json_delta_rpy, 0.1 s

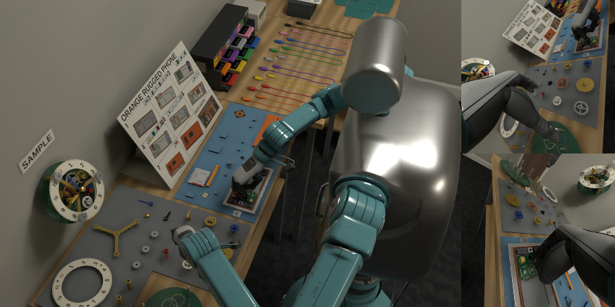R 385 -20 37, 0 0 -100, 72 69 0, 0, tips 21 44 81, 17 48 124, 6 44 75. L 422 302 150, 0 0 -100, -77 64 0, 96, tips 15 12 123, 21 -106 124, 4 -106 125. Base. Camera 88 891 1253, 24 -64 -73, -94 -34 -1

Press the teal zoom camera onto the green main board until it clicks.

{"right": {"position": {"x": 0.0, "y": 0.0, "z": -1.9}}}
